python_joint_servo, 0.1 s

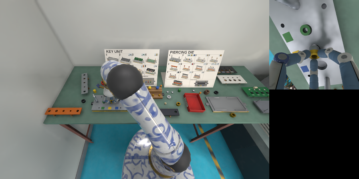R joints -56 36 -23 99 26 52 71, 408 320 46, -10 8 -99, 62 -77 -13, 16, tips 0 -17 144, 16 8 144, -12 6 144. Torso joints 520. Base. Camera 15 151 687, 61 0 -79, 0 -100 0
arm.servo_j([-0.969, 0.623, -0.396, 1.731, 0.458, 0.913, 1.232])
arm.gripper.move(0.016)
arm.move_thumb(0.000, -0.017, 0.144)
arm.move_index(0.016, 0.008, 0.144)
arm.move_middle(-0.012, 0.006, 0.144)
torso.move(0.520)
base.move(0.000, 0.000, 0.000)

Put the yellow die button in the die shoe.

arm.servo_j([-0.948, 0.626, -0.382, 1.718, 0.476, 0.935, 1.215])
arm.gripper.move(0.001)
arm.move_thumb(0.002, -0.002, 0.136)
arm.move_index(-0.001, -0.010, 0.131)
arm.move_middle(-0.005, 0.003, 0.140)
